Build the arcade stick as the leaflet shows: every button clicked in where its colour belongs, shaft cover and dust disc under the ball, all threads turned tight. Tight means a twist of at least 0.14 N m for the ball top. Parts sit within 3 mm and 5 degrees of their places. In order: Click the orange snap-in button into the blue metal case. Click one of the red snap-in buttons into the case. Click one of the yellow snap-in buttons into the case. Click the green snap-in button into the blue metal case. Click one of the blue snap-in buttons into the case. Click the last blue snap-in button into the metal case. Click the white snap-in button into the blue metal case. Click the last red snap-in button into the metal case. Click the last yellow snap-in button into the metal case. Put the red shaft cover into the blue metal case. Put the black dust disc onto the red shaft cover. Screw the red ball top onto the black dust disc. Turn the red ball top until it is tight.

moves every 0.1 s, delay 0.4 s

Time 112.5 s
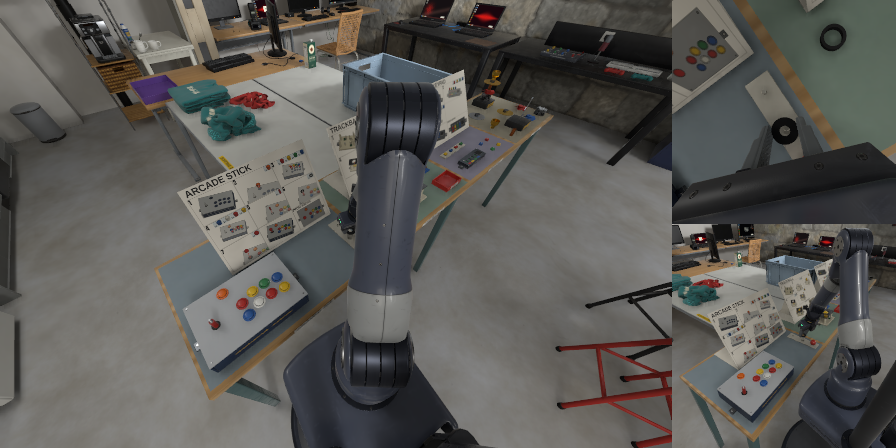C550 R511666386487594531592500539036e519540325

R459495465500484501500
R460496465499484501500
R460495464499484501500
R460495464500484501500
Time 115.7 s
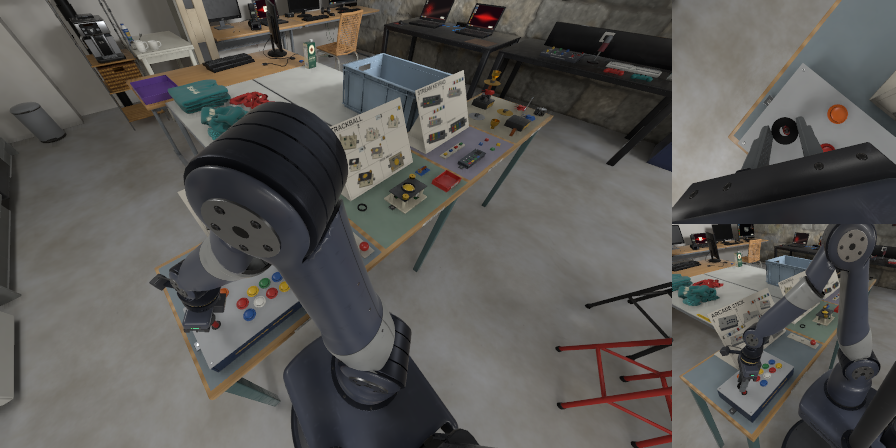C550 R418653301467594496489500599036e489532287

hold
R501499501
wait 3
R502500501
R503501501
R503501501
R502502501
R501503501
R501504500
R501504500
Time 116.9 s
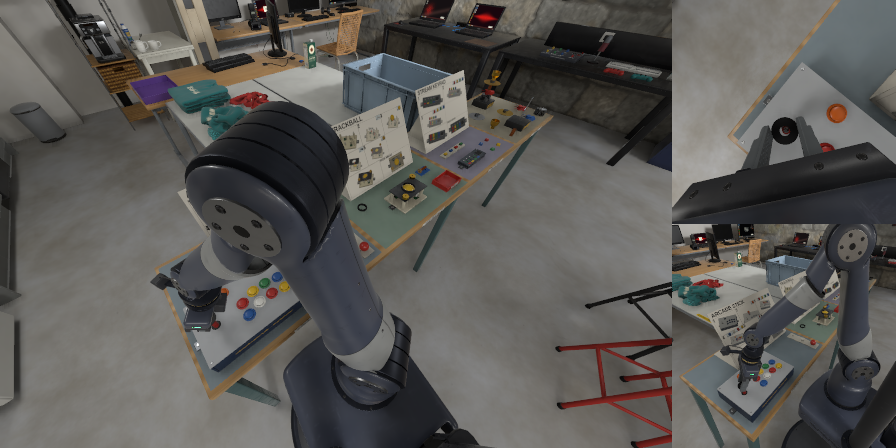C550 R419653301467594496489500599036e489532288

R501505500
R500505500
R500505500
R501505500
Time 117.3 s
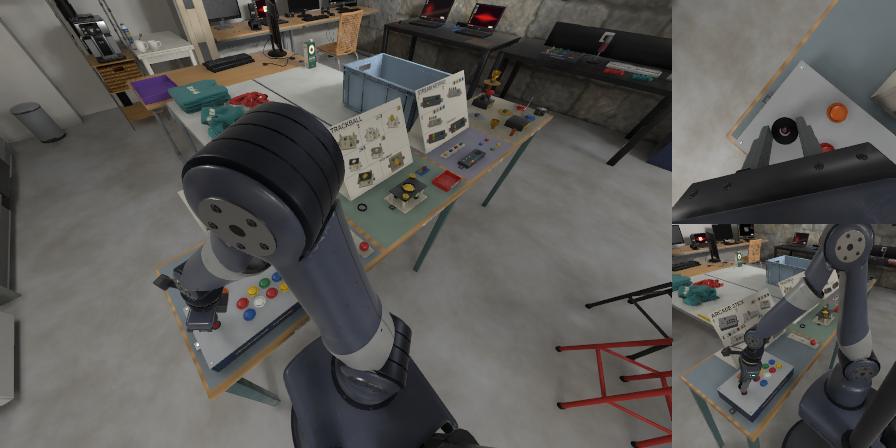C550 R419655302467594496488500599036e488533288

R501505500
R501505500
R501505500
R501505500
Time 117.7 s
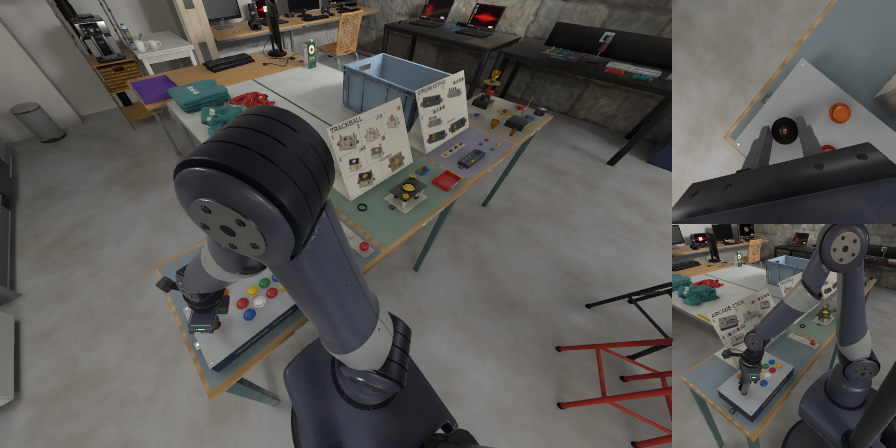C550 R419657301467594496489500599036e485534289

R501505501
R501505501
R501505500
R501505500
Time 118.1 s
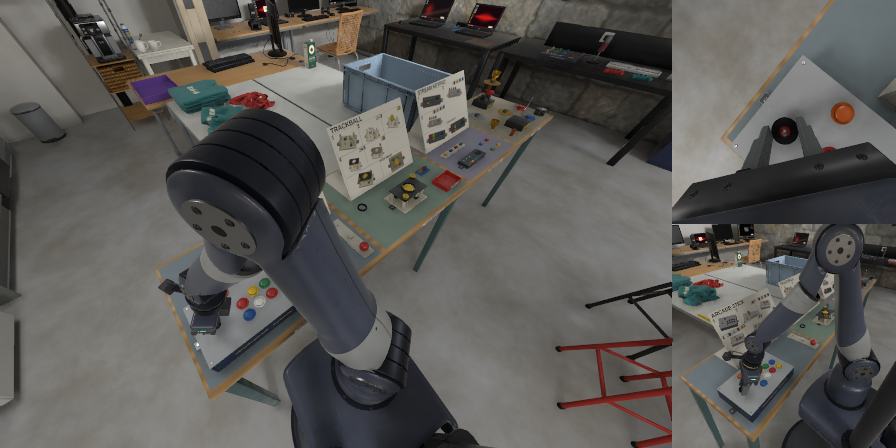C550 R419659301467594497489500599036e483535289

R501505500
R501505500
R501505500
R501503500
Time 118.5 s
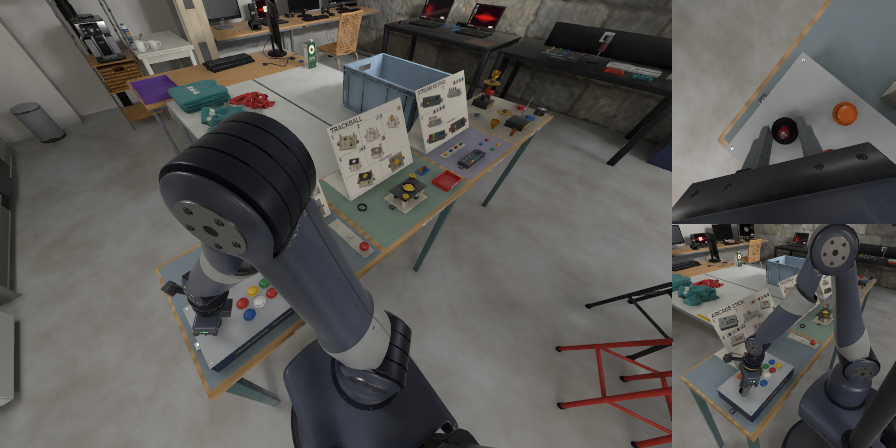C550 R419662302467594497489500599036e481536290

R501502500
R501499500
hold
hold
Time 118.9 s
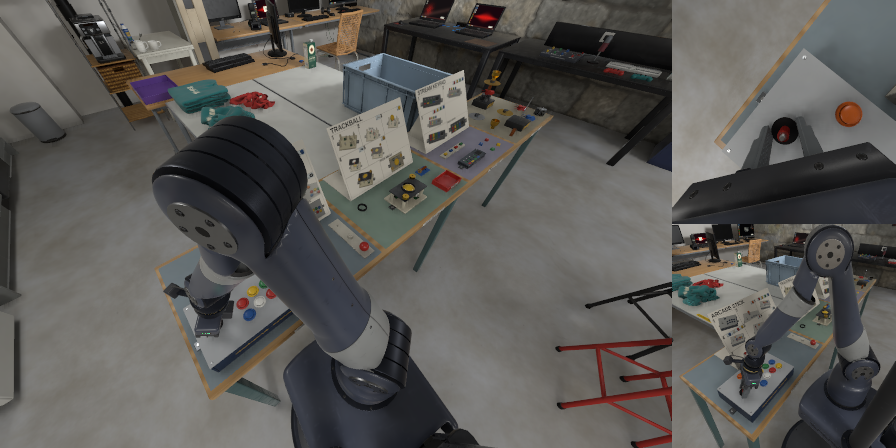C550 R419664301467594496489500599036e479537291

R501500500
hold
hold
R501500500500500500511
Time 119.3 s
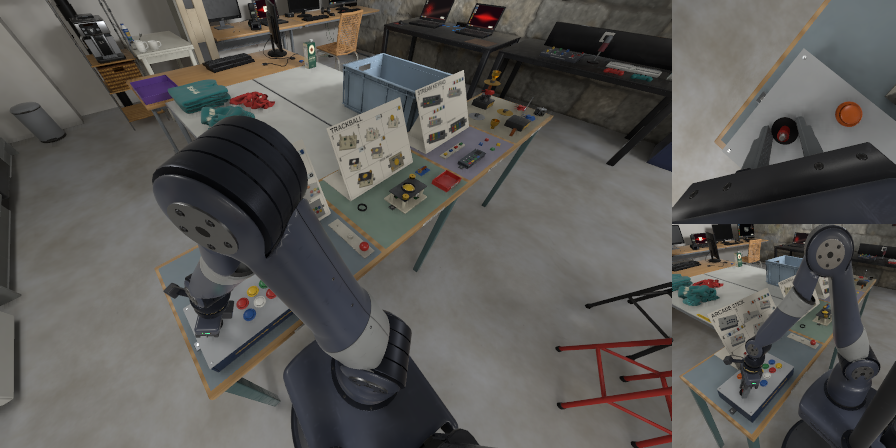C550 R419664301467594497489500599036e480536291

hold
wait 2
R501495500
R501485500
R502472501
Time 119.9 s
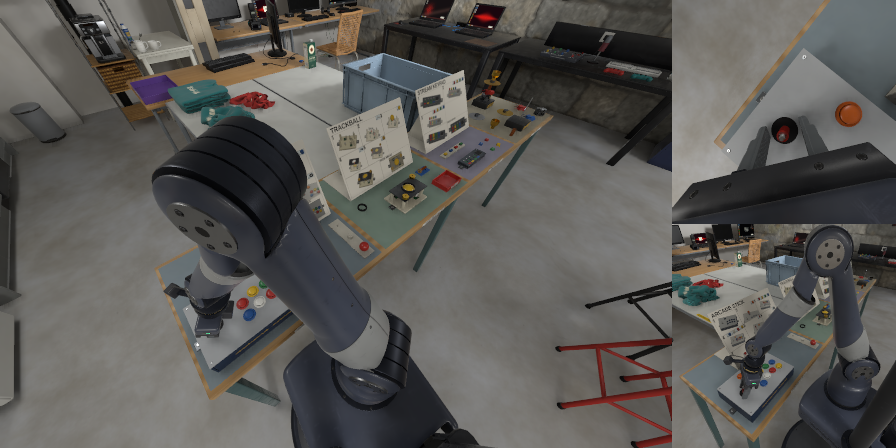C550 R419664302467594497489500599047e479537291

R504461503500499500503
R514462509500496499500
R529479519502489498500
R540496526503484497500
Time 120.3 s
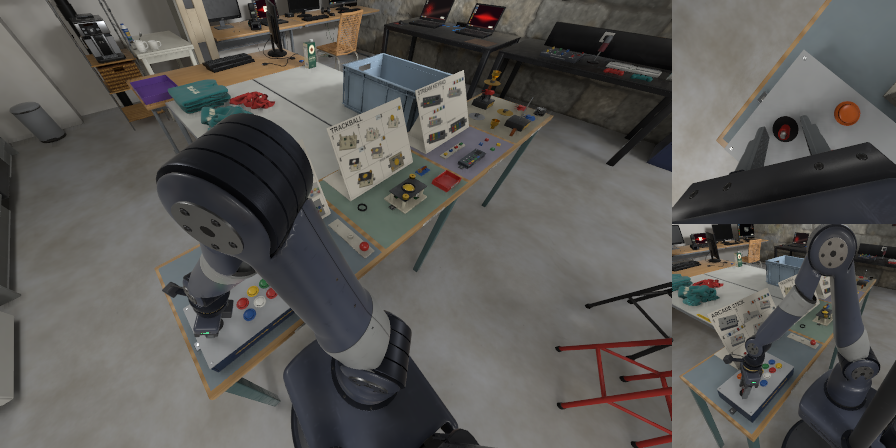C550 R419661301467594497489500599047e482535290

R546503530503482496500
R548505531503482496500
R548506530503483497500
R547506530503483497500
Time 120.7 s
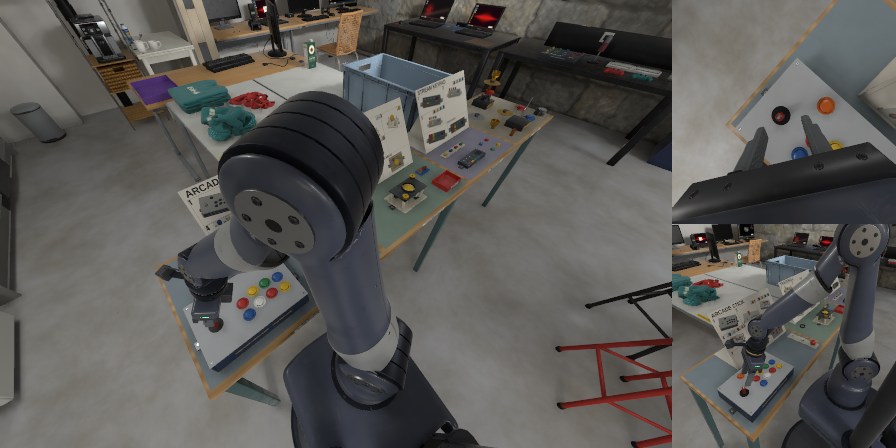C550 R427648307469595495478498597050e498530288

R548506531504482496500
R548506531504482496500
R548506530503482496500
R548506531503482496500
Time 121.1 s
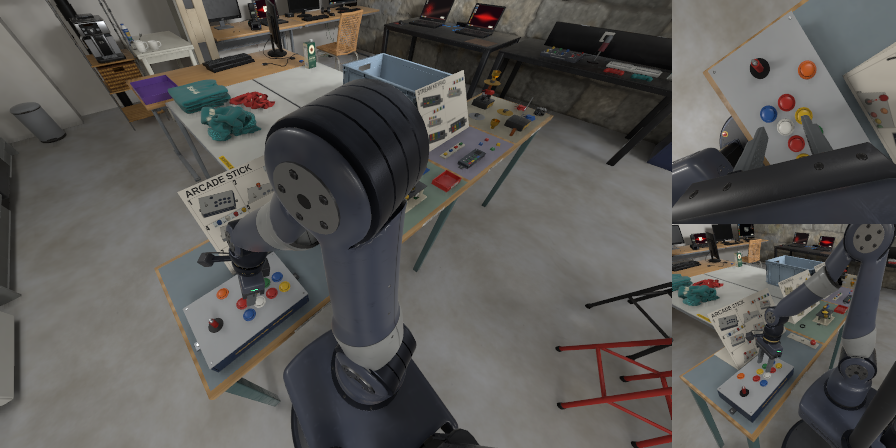C550 R445650319474596492456496590050e503529290

R548506531504482496500
R548506532504482496500
R547505531504483496500
R548506532504482496500
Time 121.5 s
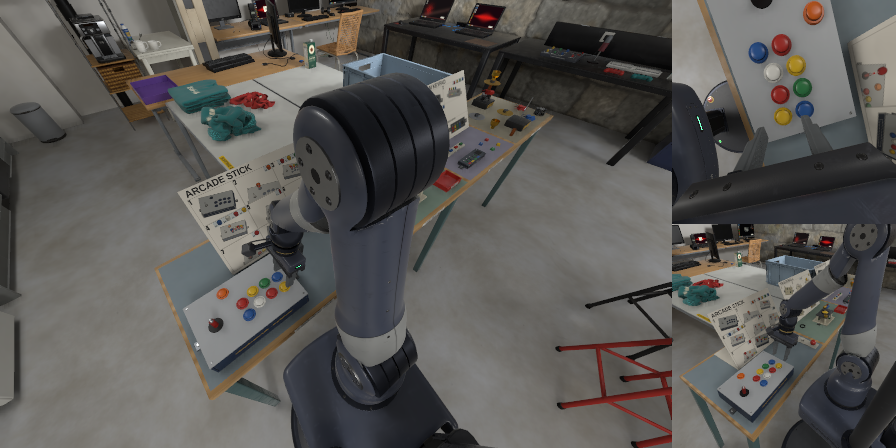C550 R465652332481598491434494574050e507529294

R547506531504482496500
R547506531504482496500
R547505531504483496500
R548506533504482496500
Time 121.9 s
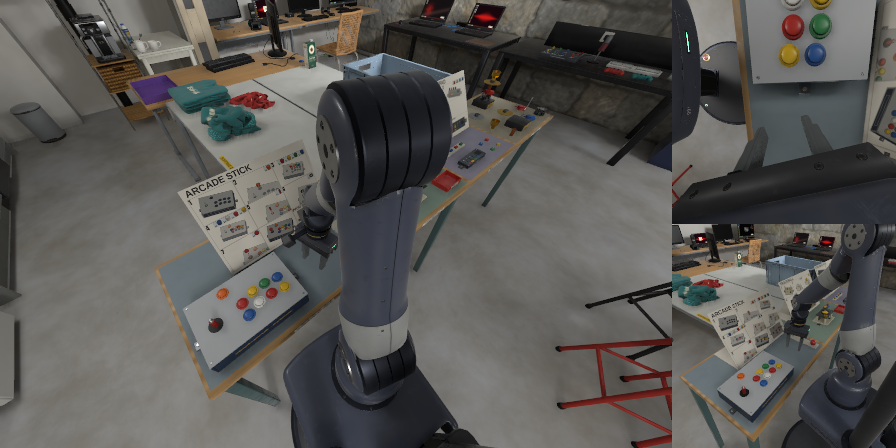C550 R488654347489599493414494551050e511531303

R546507532503482496500
R539510527503485497500
R528518519503490498500
R516521510502494498500
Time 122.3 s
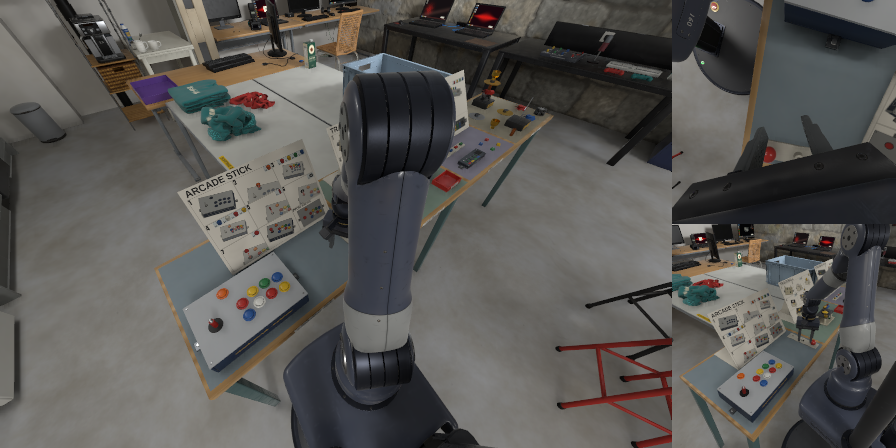C550 R508657361495600496404496527050e516534311

R507518505
R502512501
R500507500
R500503499
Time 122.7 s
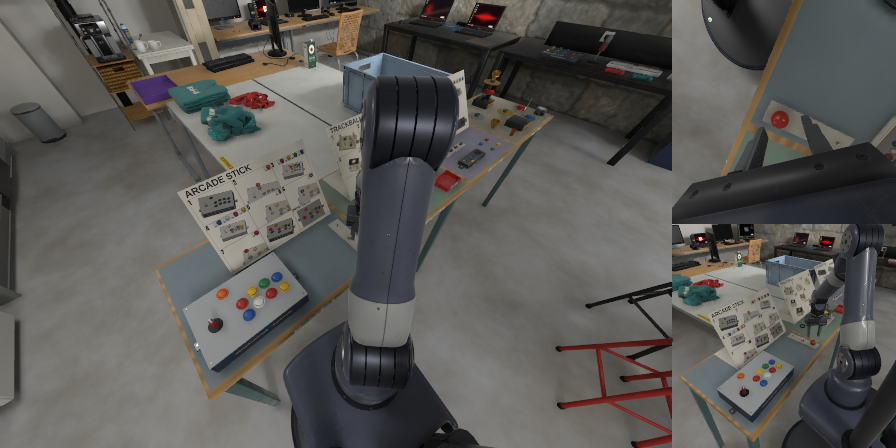C550 R522661370499600499400499509050e520537319

R500501500
hold
hold
hold
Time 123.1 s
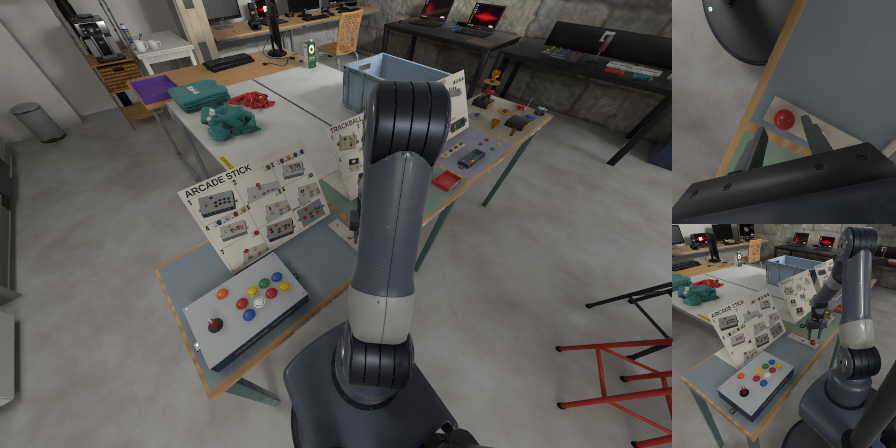C550 R523667372500600500400500507050e521540324

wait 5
R499500499
hold
hold
hold
R501505500
R501510500
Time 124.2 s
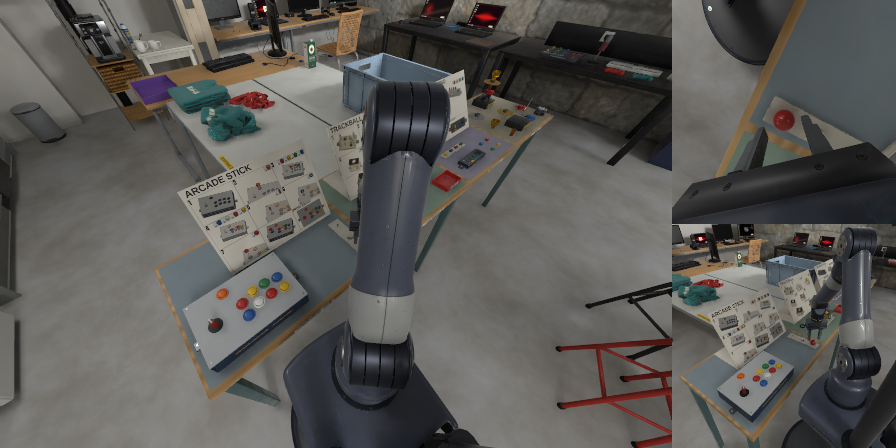C550 R523667372500600500400500507050e521540324

R500514500
R500515499
R500514499
R500510500
R500506500
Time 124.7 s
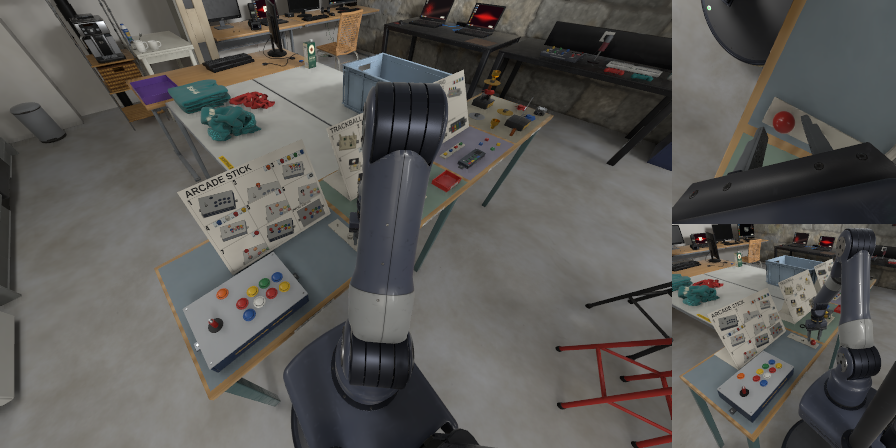C550 R523670372500600500400500507050e521541326

R500503500
hold
hold
R501500499500500500493
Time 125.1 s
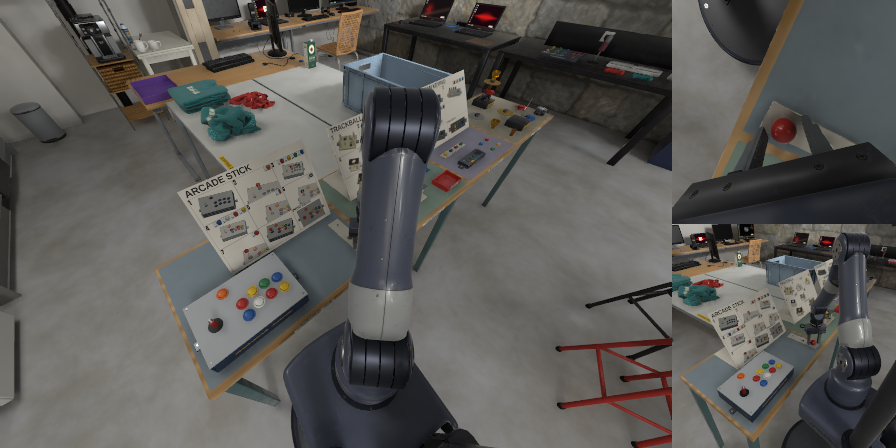C550 R523675372500600500400500507050e521544330

hold
R500500499500500500493
hold
R500499500500500500493
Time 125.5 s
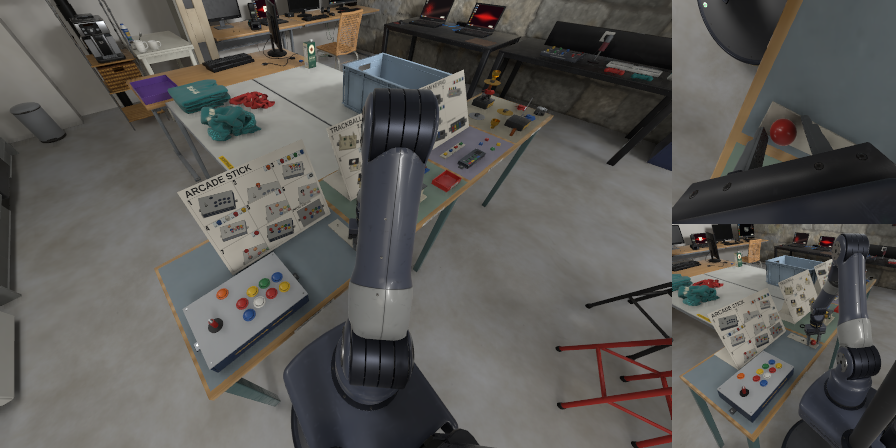C550 R523676372500600500400500507045e521544331

hold
R500500500500500500493
hold
hold
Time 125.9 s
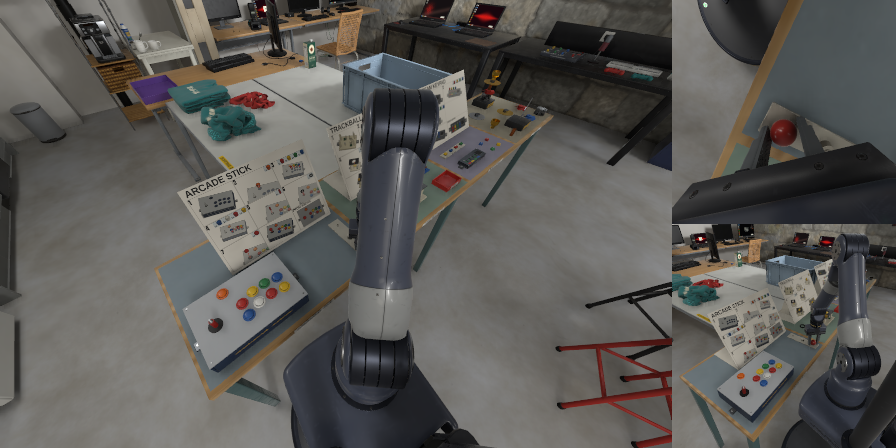C550 R523676372500600500400500507034e521544331

hold
R500492499
R500483499
R500473500
R499467499500499500500
R491464493500496500500
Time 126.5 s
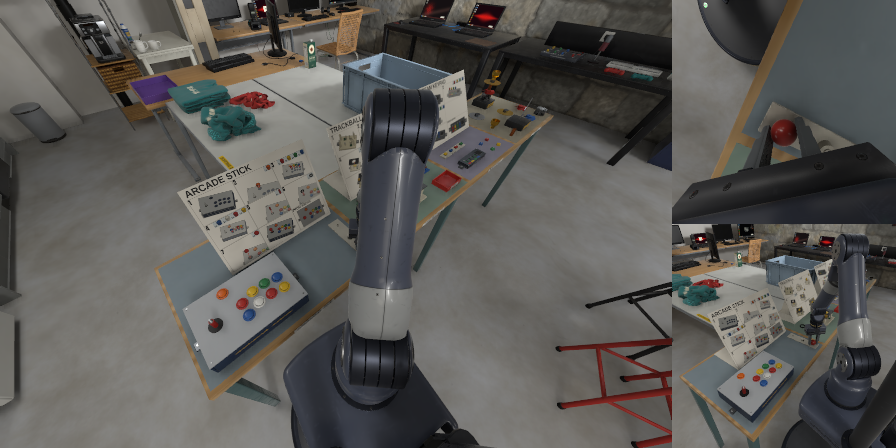C550 R523676372500600500400500507033e521544331

R480466486500492500500
R468477478500488500500
R460489473499485500500
R457494471499483500500
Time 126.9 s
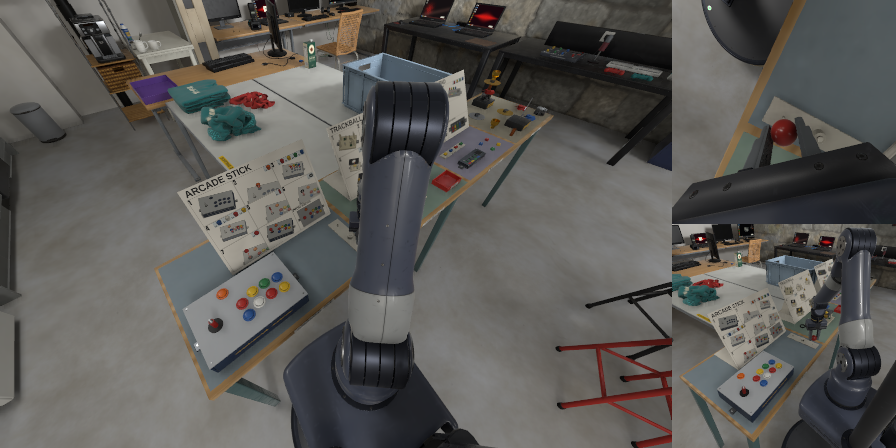C550 R523664371500600500400500505033e520537319

R457495470500483501500
R456495470500483501500
R455494470499483501500
R456494471499483501500
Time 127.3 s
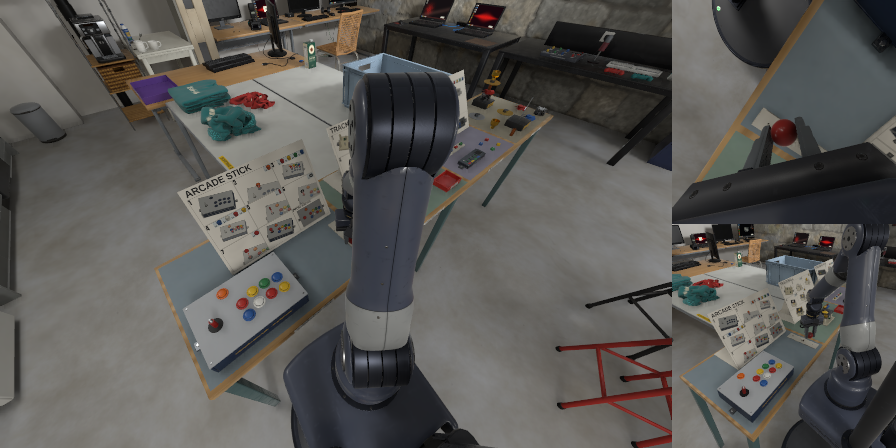C550 R510656363501600500401501489033e515533309

R456495470500483501500
R457495471500483501500
R456495471499483501500
R455495470499483500500
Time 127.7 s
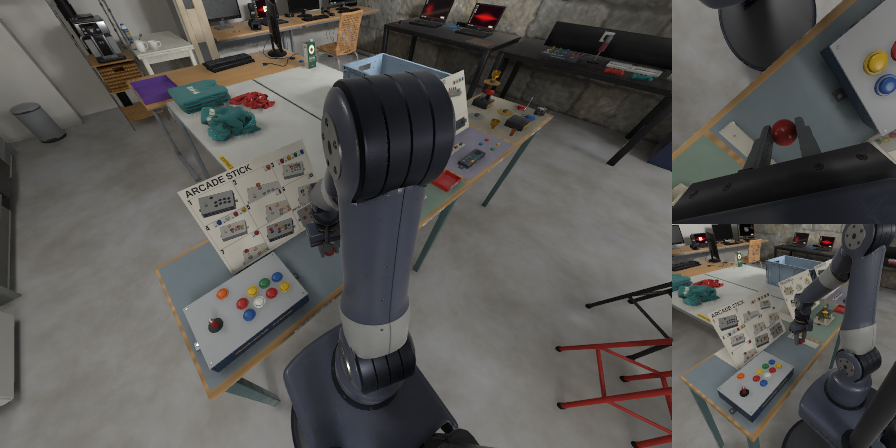C550 R489653348501600500408501461033e509530298

R455495470499483500500
R456495471499483501500
R455495471499483501500
R456495472500483501500
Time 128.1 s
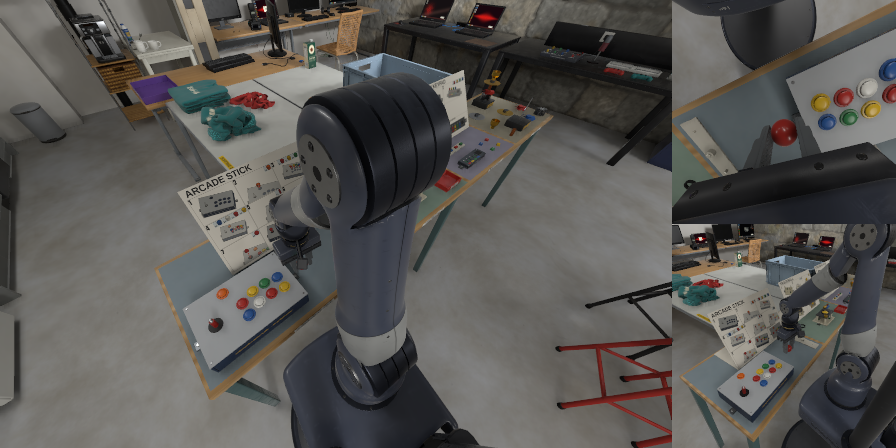C550 R470651335501600500420501439033e505529292

R456495471500483501500
R457495471499484501500
R455495471499483501500
R455495471499483500500
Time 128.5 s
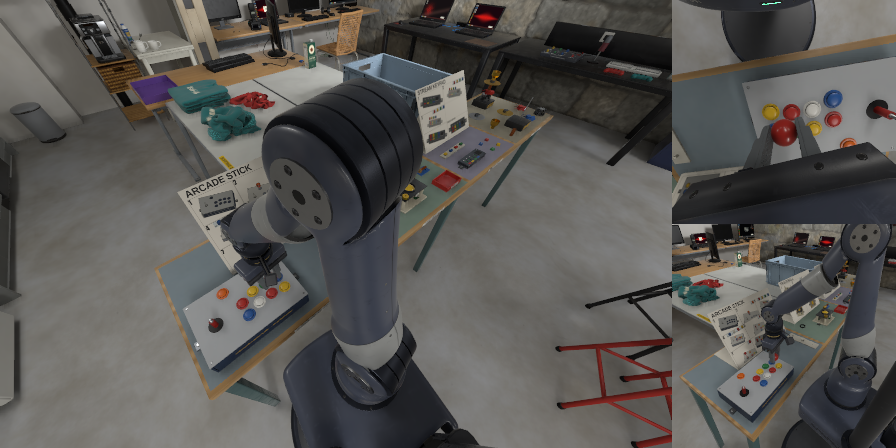C550 R453649324501600500436501423033e501530290

R458496473499484500500
R468505479499488501500
R480513487500492501500
R490515494500496501500
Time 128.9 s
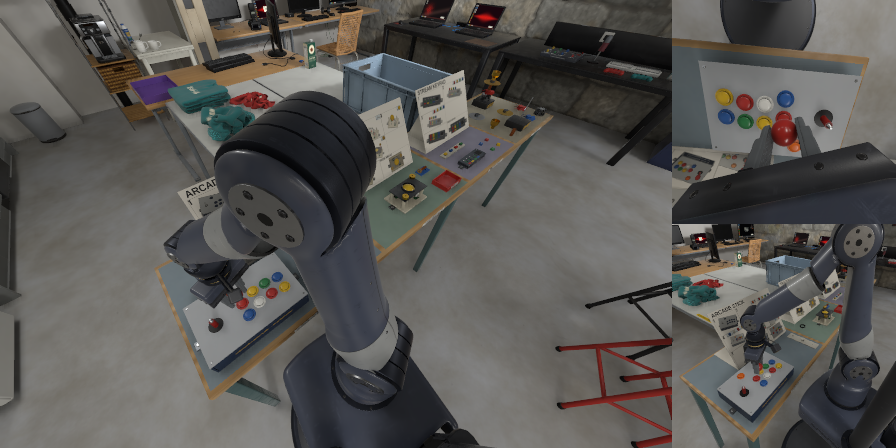C550 R432646309500600500460501408033e490532288

R497512498
R501507500
R501503501
R501501501
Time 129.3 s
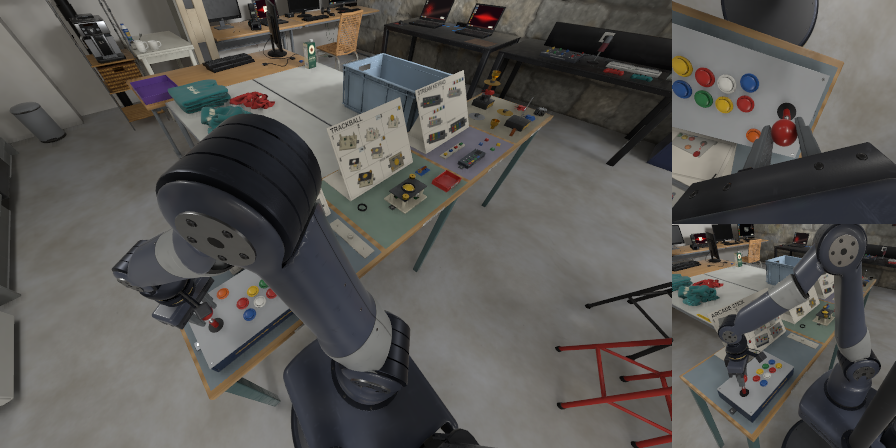C550 R420648302500600500475500403033e482535287

hold
hold
hold
hold
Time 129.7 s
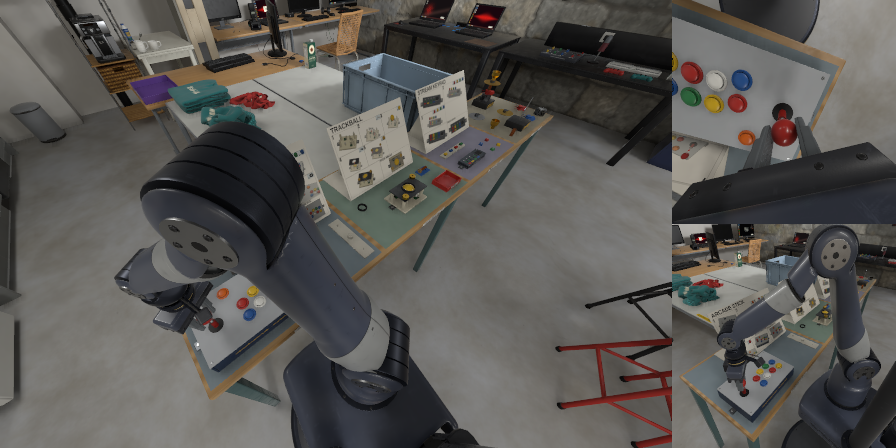C550 R419652301500600500476500403033e479536287

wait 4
R502499500
hold
hold
hold
R502500501
R503500501
R503501501
R502501501
R502502501
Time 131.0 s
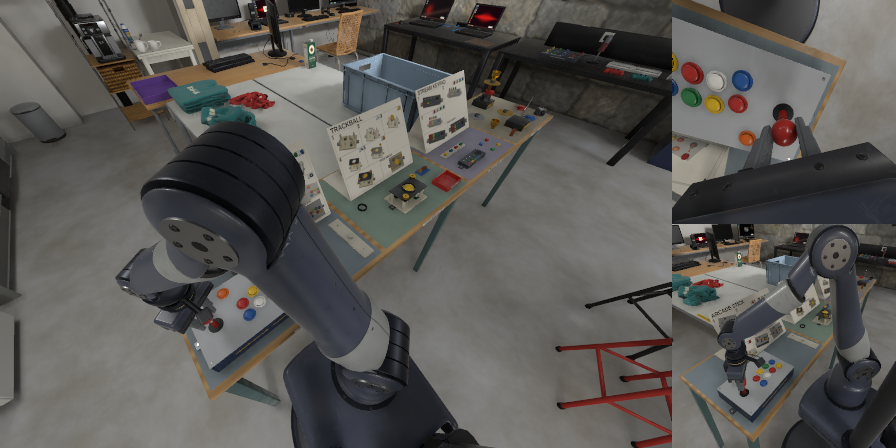C550 R420652301500600500476500403033e480536287

R501503500
R501503500
R501503500
R501503500
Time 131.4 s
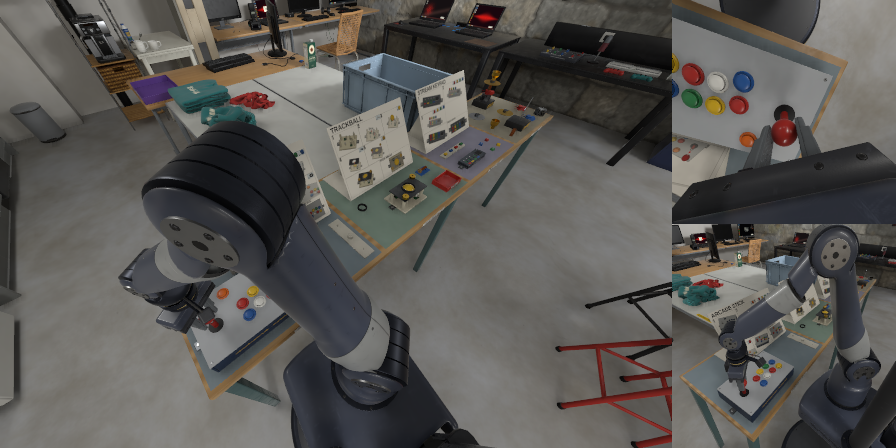C550 R420653301500600500476500403033e480536288

R501503500
R501499500
hold
hold
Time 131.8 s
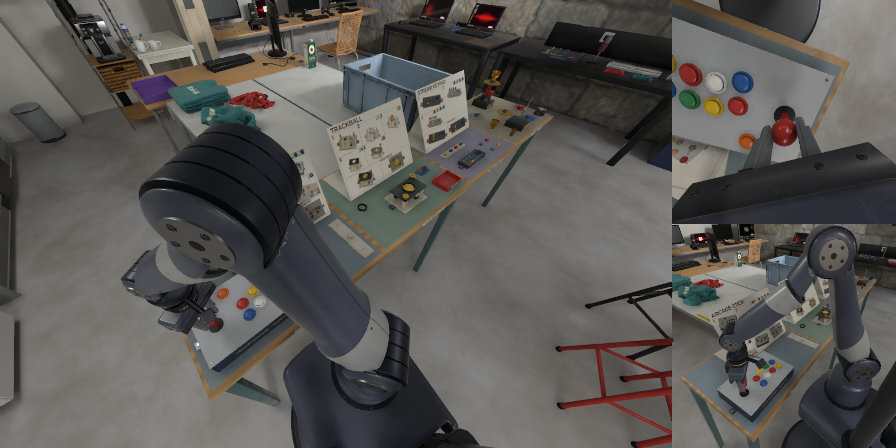C550 R420654301500600500476500403033e479536288

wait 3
R501499501500523500500
R501500501500546500500
R501500501501554500500
R501500501501555500500
R501500501501555500500
